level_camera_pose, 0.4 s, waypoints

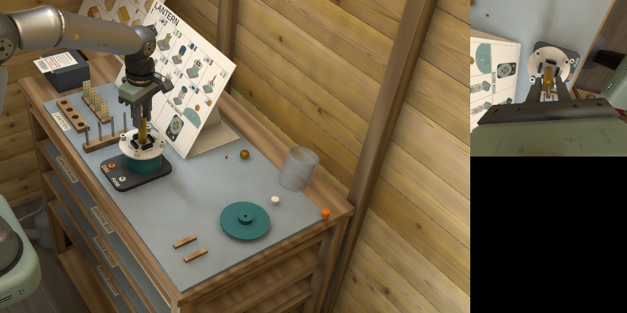R -160 925 1168, 0 100 0, -55 0 -83, 28. Camera 1100, 5 66 75, 100 -8 0
R460731542500600500445500417028

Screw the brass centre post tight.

R460731542500600500528500404028
